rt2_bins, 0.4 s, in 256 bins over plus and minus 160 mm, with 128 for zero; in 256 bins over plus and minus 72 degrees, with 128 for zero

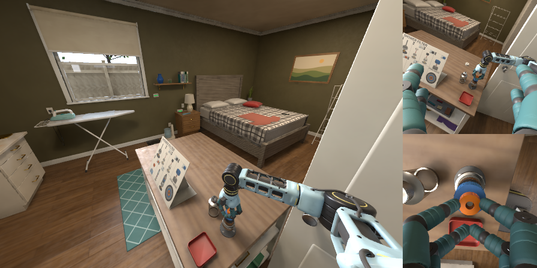R 450 -321 942, 0 0 -100, -97 -25 0, 21, tips 18 -19 130, 19 19 131, -19 5 126, -19 -6 126. L 379 182 1381, 41 -87 -27, -83 -48 28, 112, tips 19 66 131, 19 -66 131, -19 -66 131, -19 66 131. Base. Camera 137 -40 1518, 82 -39 -42, -43 -90 0

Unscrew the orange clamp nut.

0 134 128 128 128 128 88 185 128 114 132 128 148 134 128 137 131 128 118 131 128 128 128 128 128 128 0 128 128 128 128 128 128 128 128 128 128 128 128 128 128 128
